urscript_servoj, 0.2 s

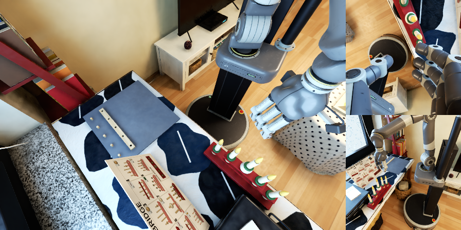R joints -27 5 2 110 -22 77 48, 450 216 390, 0 0 -100, 76 -65 0, 40, tips 0 -33 176, 30 30 178, 0 31 178, -30 30 178. Torso joints 786. Base. Camera 792 99 831, -39 -30 -87, -55 83 -4
servoj([-0.4759, 0.0806, 0.0289, 1.9212, -0.3771, 1.3388, 0.8373])
rq_move(188)
set_thumb([0.000, -0.033, 0.176])
set_index([0.030, 0.030, 0.178])
set_middle([0.000, 0.031, 0.178])
set_ring([-0.030, 0.030, 0.178])
set_torso([0.786])
set_base([0.000, 0.000, 0.0000])

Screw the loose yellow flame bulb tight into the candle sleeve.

halt
